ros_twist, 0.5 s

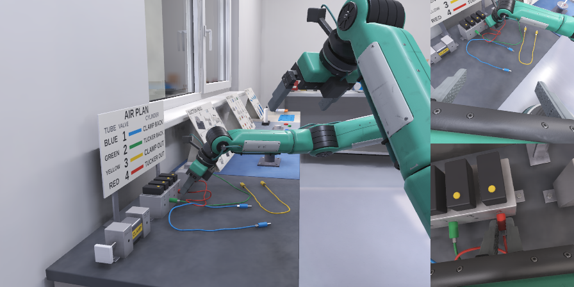R 881 -38 44, 56 5 -83, 7 -100 -1, 13. L 500 251 363, 50 -57 -65, -77 -63 -4, 110. Camera 451 945 430, 30 -93 -21, -95 -31 -1

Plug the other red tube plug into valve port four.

right_twist: {linear: {x: -0.002, y: -0.002, z: 0.000}, angular: {x: 0.00, y: 0.00, z: 0.00}}
right_gripper: {position: 0.028}
left_twist: {linear: {x: -0.002, y: -0.001, z: 0.001}, angular: {x: 0.00, y: 0.00, z: 0.00}}
left_gripper: {position: 0.110}
